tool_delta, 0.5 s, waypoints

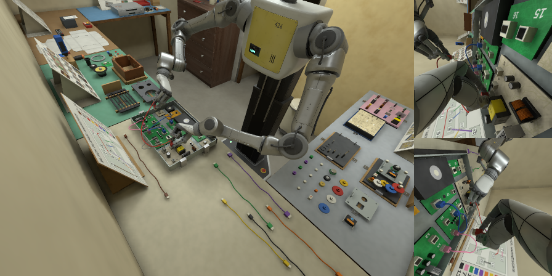R -211 610 752, -55 67 -50, 64 -6 -77, 3, tips 16 36 134, 18 61 135, 7 49 68, -11 46 60. L -115 723 606, -62 66 -41, 60 7 -79, 2, tips 16 -36 134, 17 -61 136, 7 -49 68, -11 -47 60. Base. Camera 760, 5 74 67, 100 -7 0

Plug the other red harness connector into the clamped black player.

R500500501500500500497t505539480i508462477m500499500r500500500 L506502509500501500498t505460480i509539476m500500499r500500500 B500500500
